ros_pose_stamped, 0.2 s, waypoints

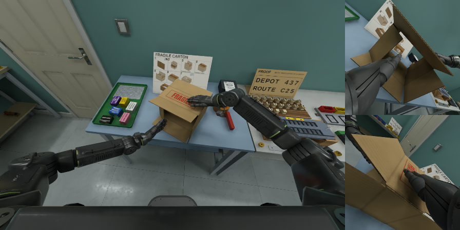R 560 -155 1014, 8 11 -99, 61 78 14, 24, tips 47 87 62, 22 120 81, 4 129 86, -15 122 82, -34 103 71. L 449 26 968, -8 -99 -10, -98 7 18, 25, tips 47 -87 63, 22 -120 81, 3 -129 86, -15 -121 84, -34 -104 70. Base. Head 0 52. Camera 128 -1 1529, 61 0 -79, 0 -100 0
right_pose: {position: {x: 0.5597, y: -0.1547, z: 1.0141}, orientation: {x: 0.325, y: 0.943, z: 0.065, w: 0.022}}
right_gripper: {position: 0.0244}
right_thumb: {thumb_x: 0.0465, thumb_y: 0.0875, thumb_z: 0.0624}
right_index: {index_x: 0.0225, index_y: 0.1203, index_z: 0.0808}
right_middle: {middle_x: 0.0041, middle_y: 0.1286, middle_z: 0.0856}
right_ring: {ring_x: -0.0150, ring_y: 0.1217, ring_z: 0.0820}
right_little: {little_x: -0.0336, little_y: 0.1032, little_z: 0.0713}
left_pose: {position: {x: 0.4491, y: 0.0258, z: 0.9679}, orientation: {x: 0.549, y: -0.497, z: 0.407, w: 0.535}}
left_gripper: {position: 0.0252}
left_thumb: {thumb_x: 0.0468, thumb_y: -0.0870, thumb_z: 0.0626}
left_index: {index_x: 0.0221, index_y: -0.1203, index_z: 0.0809}
left_middle: {middle_x: 0.0035, middle_y: -0.1292, middle_z: 0.0857}
left_ring: {ring_x: -0.0151, ring_y: -0.1206, ring_z: 0.0835}
left_little: {little_x: -0.0336, little_y: -0.1043, little_z: 0.0705}
base: {forward: 0.0000, left: 0.0000, turn_left: 0.000}
head: {pan: -0.001, tilt: 0.909}

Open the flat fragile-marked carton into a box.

right_pose: {position: {x: 0.5570, y: -0.1550, z: 1.0079}, orientation: {x: 0.322, y: 0.945, z: 0.051, w: 0.015}}
right_gripper: {position: 0.0102}
right_thumb: {thumb_x: 0.0468, thumb_y: 0.0872, thumb_z: 0.0624}
right_index: {index_x: 0.0224, index_y: 0.1212, index_z: 0.0811}
right_middle: {middle_x: 0.0081, middle_y: 0.1159, middle_z: 0.0973}
right_ring: {ring_x: -0.0150, ring_y: 0.1215, ring_z: 0.0822}
right_little: {little_x: -0.0335, little_y: 0.1031, little_z: 0.0714}
left_pose: {position: {x: 0.4692, y: 0.0958, z: 0.9679}, orientation: {x: 0.530, y: -0.487, z: 0.482, w: 0.500}}
left_gripper: {position: 0.0261}
left_thumb: {thumb_x: 0.0465, thumb_y: -0.0872, thumb_z: 0.0632}
left_index: {index_x: 0.0227, index_y: -0.1199, index_z: 0.0817}
left_middle: {middle_x: 0.0034, middle_y: -0.1293, middle_z: 0.0859}
left_ring: {ring_x: -0.0151, ring_y: -0.1237, ring_z: 0.0793}
left_little: {little_x: -0.0336, little_y: -0.1042, little_z: 0.0708}
base: {forward: -0.0008, left: 0.0004, turn_left: 0.000}
head: {pan: 0.001, tilt: 0.909}
